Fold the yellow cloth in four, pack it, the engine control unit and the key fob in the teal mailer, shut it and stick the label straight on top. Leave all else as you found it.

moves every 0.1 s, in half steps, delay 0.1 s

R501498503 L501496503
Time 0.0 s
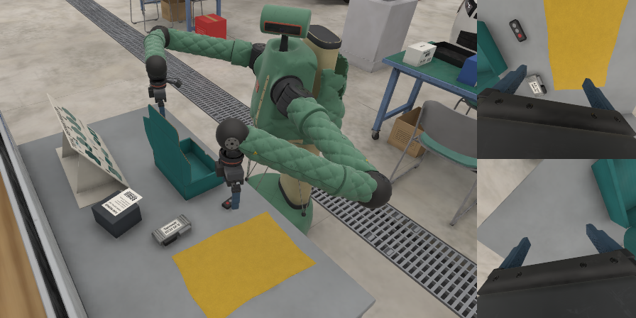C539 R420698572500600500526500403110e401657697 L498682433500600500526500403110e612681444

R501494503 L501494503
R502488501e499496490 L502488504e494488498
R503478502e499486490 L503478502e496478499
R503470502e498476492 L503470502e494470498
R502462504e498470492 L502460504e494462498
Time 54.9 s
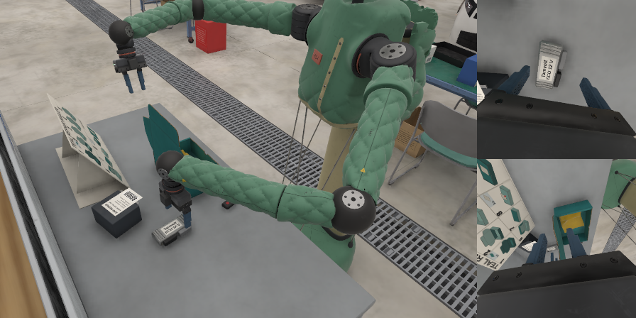C539 R404660549521594472580500560040e454611676 L454714435501600500568500427099e575649391

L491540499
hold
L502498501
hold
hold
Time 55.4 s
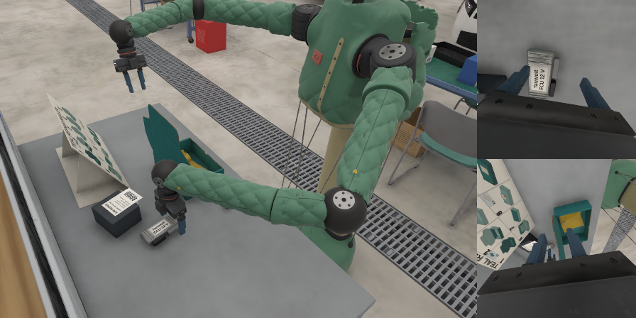C539 R404660549520594472580501560040e455611677 L451721435500600500568500427099e571652394

hold
L479500499500496500500
L459502497500490500497
L448502500500488500500
L452504500499490502500
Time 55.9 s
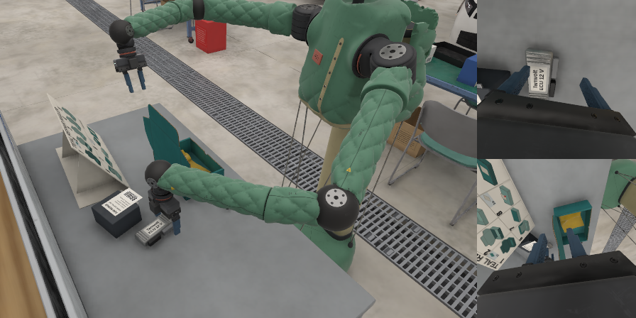C539 R404660549520594472580501560040e455611677 L445722435500600500571500430096e567653397

L469516499499494502500
L491532499
L503542499e482518520
L503540499499500502460
L503524499499500502460
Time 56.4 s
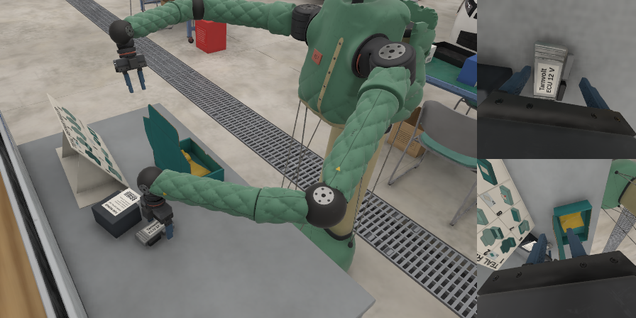C539 R404660549520594472580501560040e455611676 L440729435500600500574500433085e562656401

L504512498500500500460
L504506498500500500490
L503506499500500500490
L503506499500500500490
hold
hold
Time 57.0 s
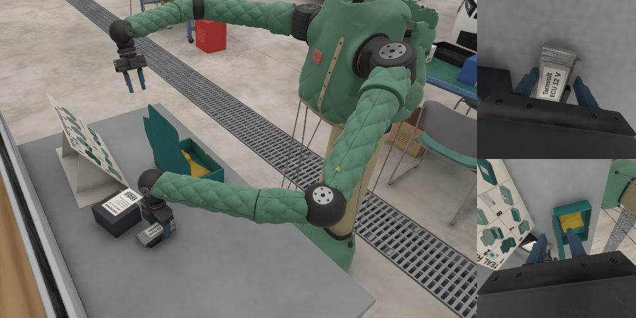C539 R404660549520594472580501560040e454611676 L440731435500600499574500433068e561657402

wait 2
L508468498
L521432497
L548412496
L582416498502502501500e553470458
L604420501502504501500e568470454
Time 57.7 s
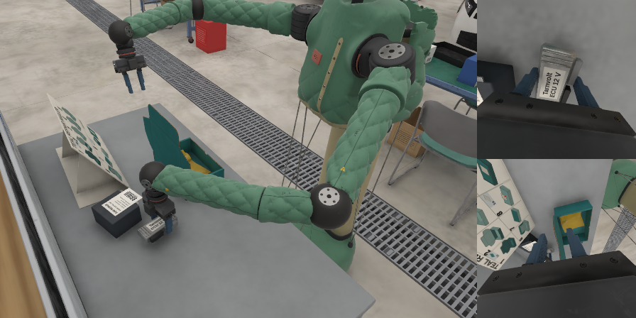C539 R404660549521594472580500560040e454611676 L444721435500600499574500433068e566653398

L607426508e569474459
L608432520501504498500e565478466
L604436534501506498500e559480472
L596444555501506498500e541484481
L584450576500506500500
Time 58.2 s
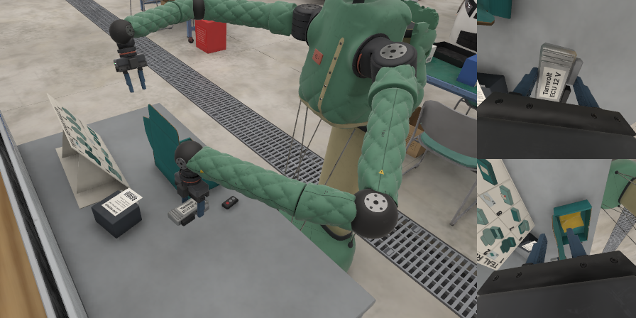C539 R404659550520594472580501560040e455611677 L468705437499600500572501430068e587645385

L561462597500508500500
L541472613501508498500
L516484622501506498500
L492492623500506500500e412524540
L472498625500506500500e395524551
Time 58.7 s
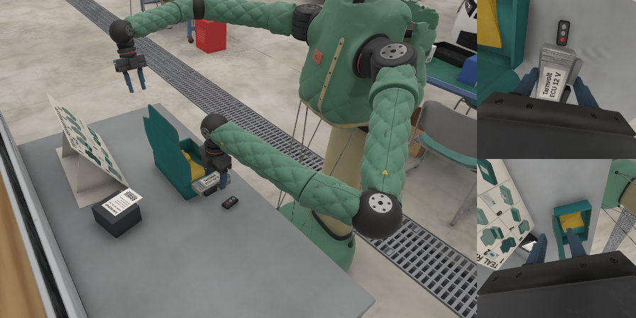C539 R404660549520594472580501560040e454611676 L485695463500600500567500426068e585646386

L458502620500506500500e389524561
L445506614502506501500e389526568
L436508606502506501500e392524575
L429508599e394520579
L422506590499504502500e399514582
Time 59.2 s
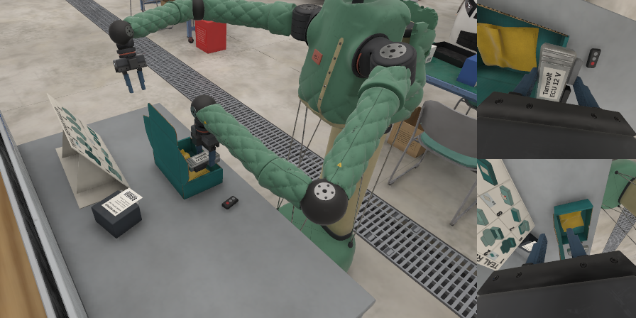C539 R404660550521594472580500560040e454611676 L473698495500600500563500423068e558652402

L415508588e400512588
L413510579501504503500e411506585
L429524561
L449542541501502503500
L474566521
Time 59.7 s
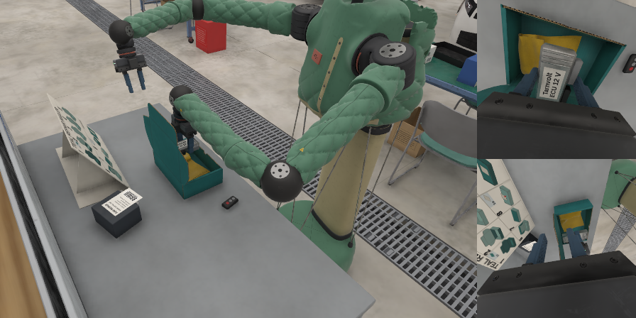C539 R404660550521594472580501560040e454611676 L451702516500600500561500421068e536654422

L491578506
L500582500
L501578498500500500500e503536521
L501564498e501526517
L504546498
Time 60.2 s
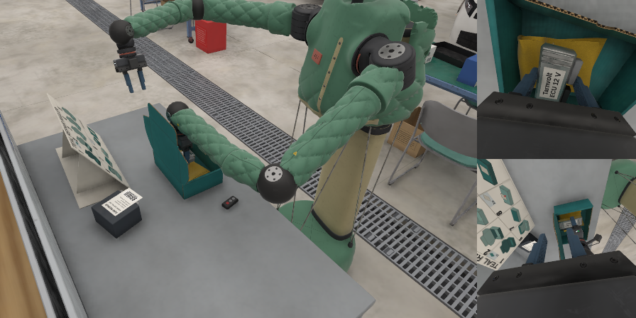C539 R404660549520594472580501560040e454611676 L447723520500600500561500420068e535664429

L504522498
hold
L504500498
hold
L503502499499500502515
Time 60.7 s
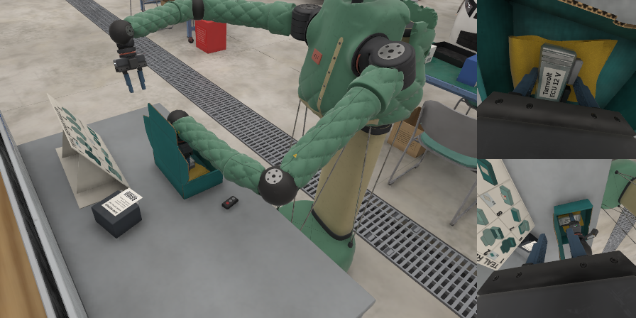C539 R404660550520594472580501560040e454611676 L447729520500600500561500420068e536666429

L503500499
L506498499497502501500
hold
L503488499
L503452499
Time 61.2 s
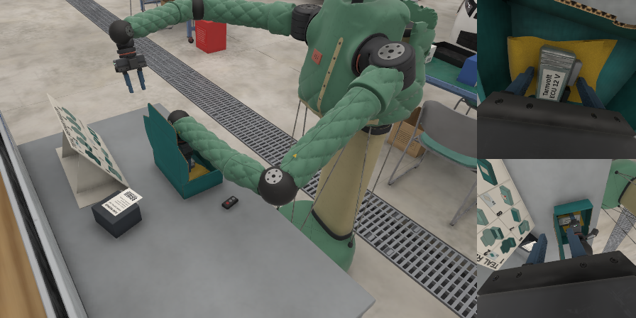C539 R404660549520594472580501560040e454611676 L448729520500600500560500420083e536666429

L503412499
L504392498e480456494
L508394495e482452491
L524414482500498500500
L540440464500496500496
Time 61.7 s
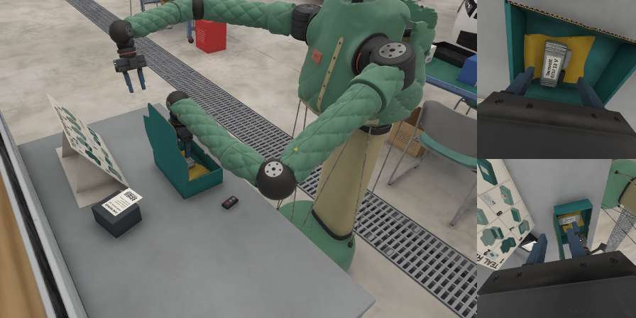C539 R404660550520594472580501560040e454611676 L448707519499600499560500420083e534657426

L565472440500492500500
L582496425500490500492
L593510415500490500500e586504427
L593514415501492498497
L592516414501492498500
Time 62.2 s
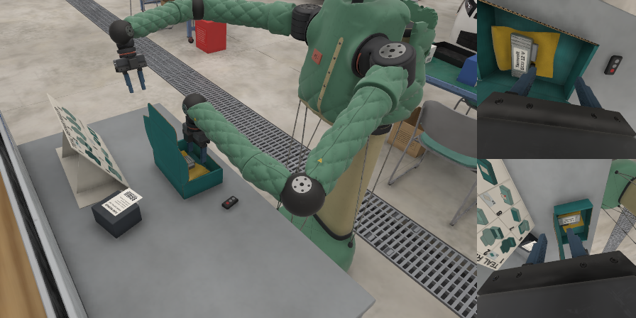C539 R404660549520594472580501560040e454611676 L467703501498600499566500425072e550655410

L592520414501490498496
L591526416499490497500e600500446
L588534416498490499496e602498449
L582544422500490500500e601502458
L575556429500490500500e594508468
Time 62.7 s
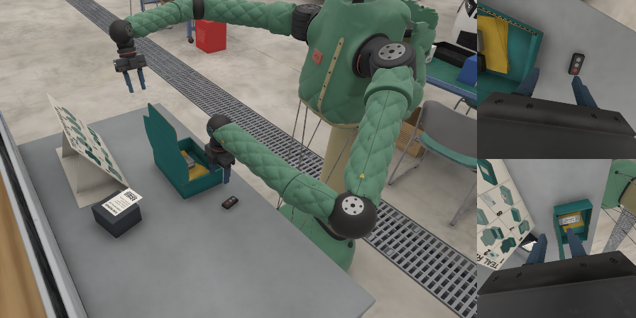C539 R404660550520594472580501560040e454611676 L490711479499600499572500431064e578655392

L546564456e558516488
L521566483500498500500e522524503
L507544497
hold
hold
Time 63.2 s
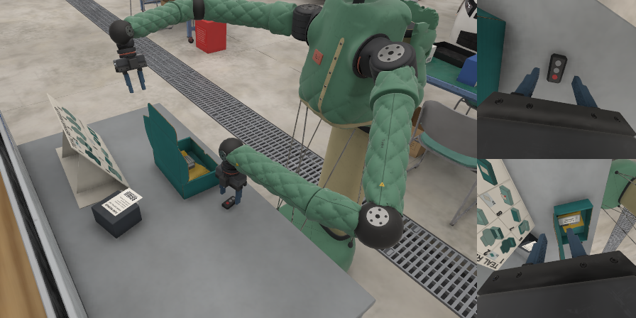C539 R404660549520594472580500560040e454611676 L498725471499600499575500433064e593659388

hold
hold
hold
L501510498501498498500
L503524499
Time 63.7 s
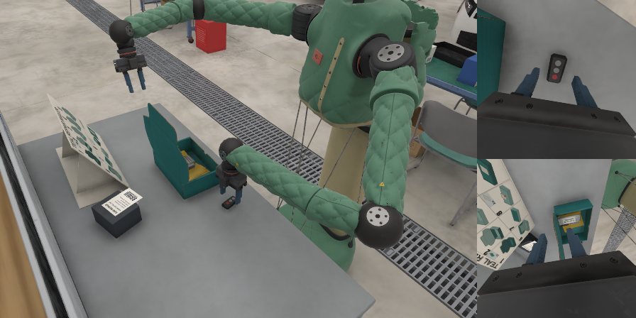C539 R404660549520594472580501560040e454611676 L498725471499600499575500434064e593659388

L503530499
L502528501500500500460
L502516501502500501460
L503506499502500501460
L503500499500500500460
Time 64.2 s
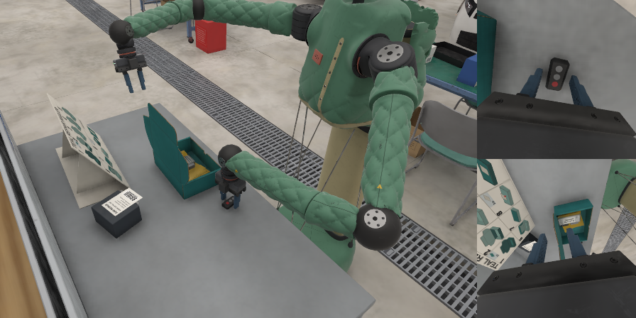C539 R404660549520594472580501560040e454611676 L498732471500600500575500434043e594662389

L503498499500500500467
hold
hold
hold
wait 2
L501462503
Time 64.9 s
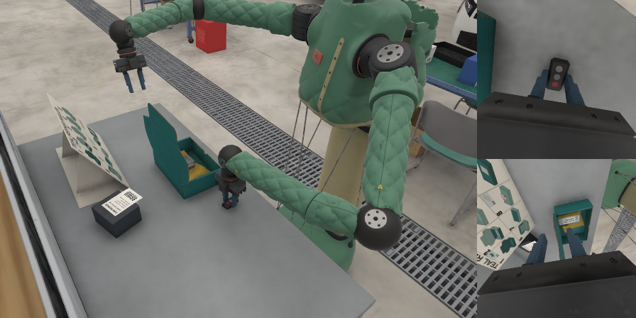C539 R404660549520594472580501560040e454611676 L498732471500600501575500434032e594662389

L493424507500502500500
L470406521500506500500e446470506
L445414541500510500500e416476519
L426424555500514500500e397486533
L420436565500514500500e389488542
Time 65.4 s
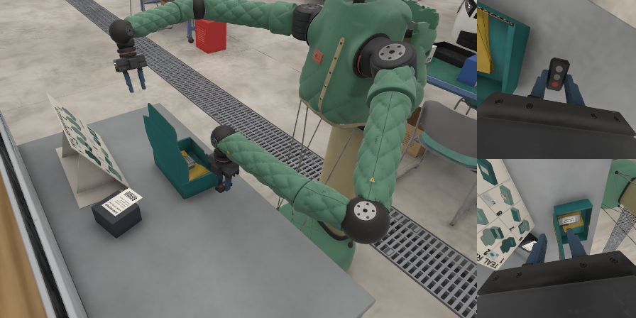C539 R404660549520594472580501560040e454611676 L490714477500600500572500430032e585656390

L415444571500514500500
L415454576499514502500
L414466580499514502500
L417480580500514500500
L438510562500510500500
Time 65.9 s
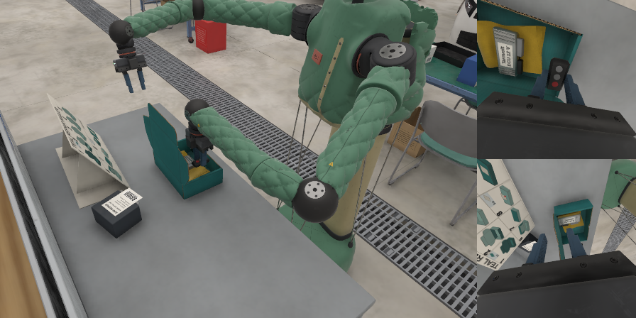C539 R404660549521594472580500560040e454611676 L469703495501600500563499422032e556654404

L459540540501506503500e456520545
L482566520501504503500e483530530
L496578502e499536521
L504584498e505540518
L503576499e504536517
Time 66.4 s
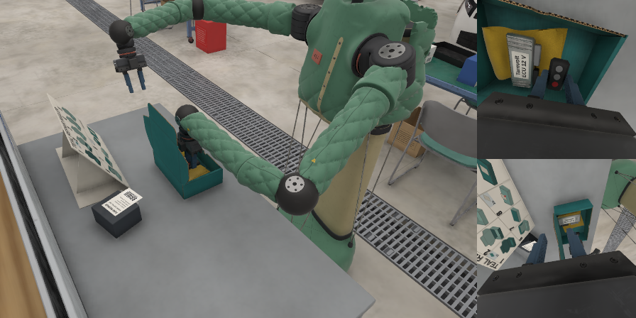C539 R404660549520594472580501560040e454611676 L459717505501600500558499419032e547659414

L502564501
L503548499
L503524499
hold
L503498499
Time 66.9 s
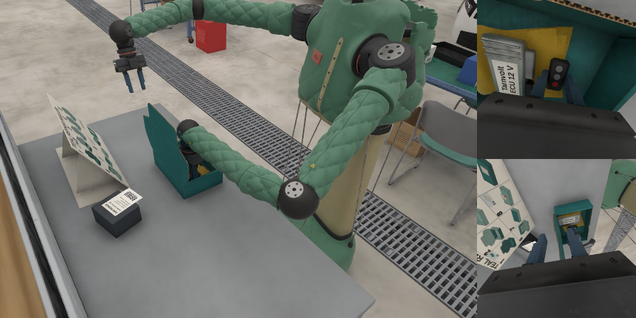C539 R404660550520594472580501560040e454611676 L459730505500600500558500419032e549666416

hold
R507500493 L503498499500500500515
R523510458500502500500
R539526425499504502500 L502496497503500499500
R541544426e478522445
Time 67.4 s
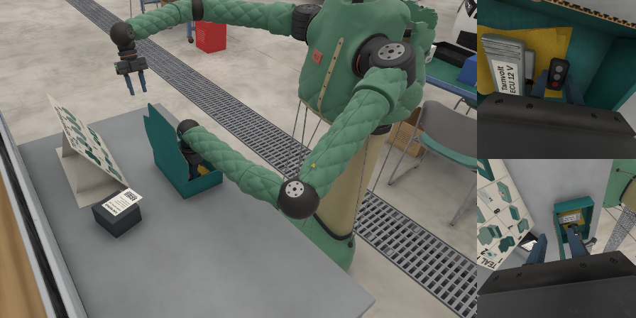C539 R406661546520594472580501560040e454612674 L459730505500600500558500419032e549666416

R530550453 L502490497
R517532478500502500500 L503450502
L503408502
L503386499e480450490
L507392493499504502500
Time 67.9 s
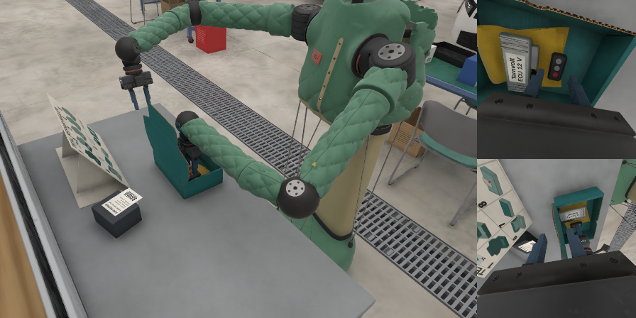C539 R411670536519594471581501558040e451615668 L459717504500600501558501419047e548662414

L515400474502514508500
L527420455503526514500
L534438436503538521500
L540448424503548528500
L540456421504552531500e605474427
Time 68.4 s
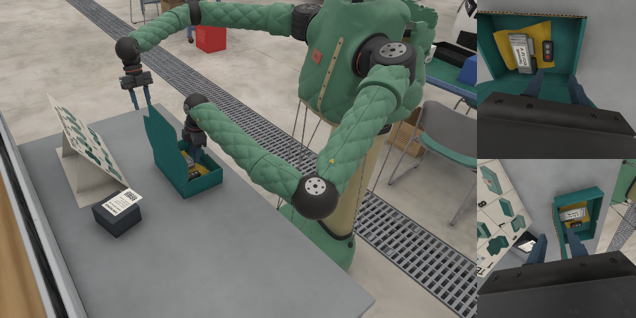C539 R411670535519594471581501558040e451615668 L464696494488599504539508408047e556651403

L535458425504552531497e605472434
L527460429504552531500e603476445
L522462433506552530500e602480454
L516466439506552530500
R503498499 L513466439505554532500
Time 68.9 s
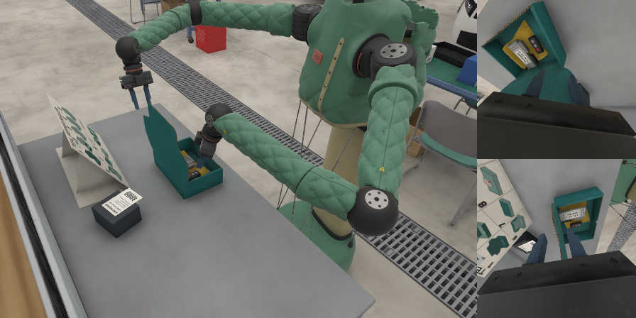C539 R411670536519594471581501558040e451615668 L471686475466592519488516402044e584643386

L509468446504552531500
L503468447504552531497
L497472453504552531500
L492474457504552531500
L488478464505552529500
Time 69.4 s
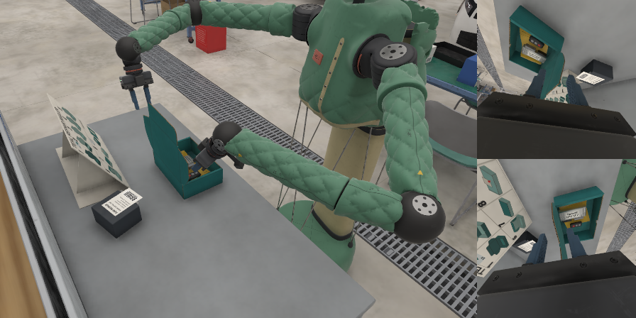C539 R412670535519594471581501558040e451616668 L472678461456580542440509420041e606640379

L483486475504546527500
L478506497504532519500
L476526518502518511500e465526513
L485520519499506504500e467516510
hold
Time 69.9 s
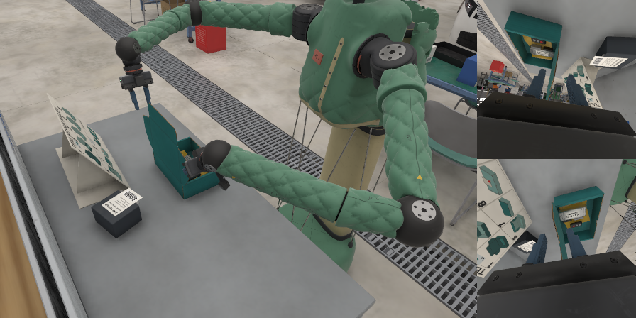C539 R412670535519594472581501558040e451615668 L466680459458570558419499442041e607644380

L502498504
hold
hold
hold
R500500500
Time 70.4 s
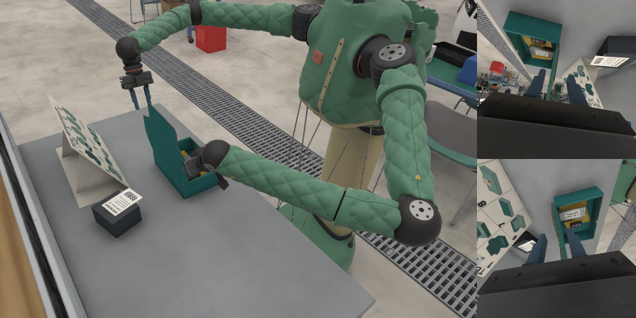C539 R412670535519594471581501558040e451616668 L466680459458571557419499442041e607644380

L501498503
hold
hold
hold
R506522494499500502500 L490514515
R510546488 L479532532
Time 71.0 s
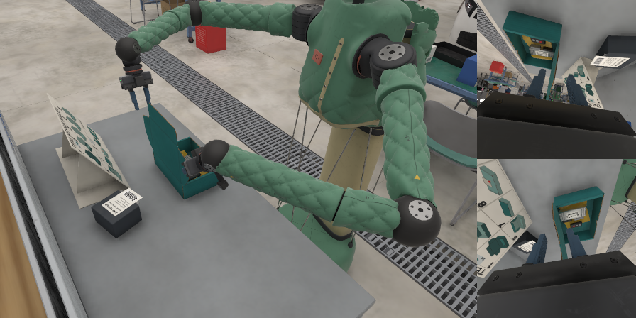C539 R411670535519594471581501558040e451616668 L466680459458571557419499442041e606644380

R511560486 L471544541499500502500
R511554486501500503476e494522477 L473538537499500502473
R510534492 L486522525
L499504509
hold
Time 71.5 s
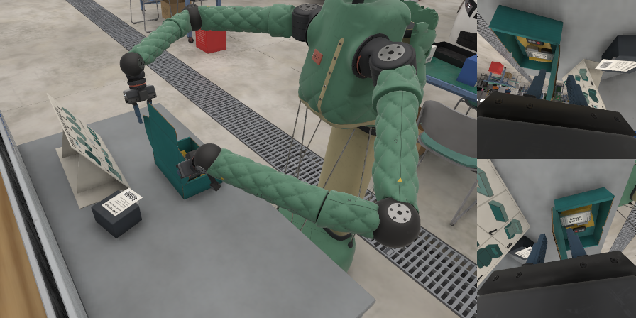C539 R414683532518594472581502558040e450620666 L460689467458571557419499442041e599650383

R504496501
hold
R500498500500500500485 L500498500500500500485
hold
L502498501500498500500
